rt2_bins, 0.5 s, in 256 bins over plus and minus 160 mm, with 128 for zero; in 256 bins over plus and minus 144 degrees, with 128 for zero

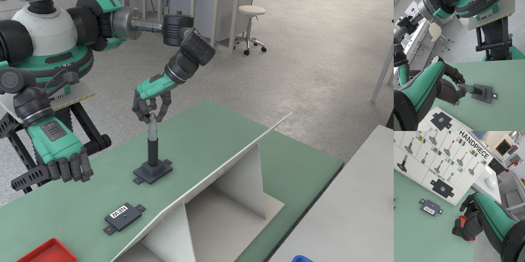R 530 -237 153, 3 6 -100, 100 0 3, 11, tips 17 28 106, 17 66 107, 7 44 74, -10 40 66, -21 40 59. L 500 11 181, 1 -2 -100, 78 62 0, 12, tips 16 -31 124, 25 -57 125, 6 -59 125, -10 -43 56, -22 -42 51. Base. Camera 1065 -529 656, -51 66 -55, 76 64 6

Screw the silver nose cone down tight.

0 128 128 128 128 128 128 226 128 128 128 128 128 128 128 128 128 128 128 128 128 128 128 129 128 128 128 128 129 203 128 134 129 128 123 129 128 123 129 128 128 128 128 128 128 128 128 128
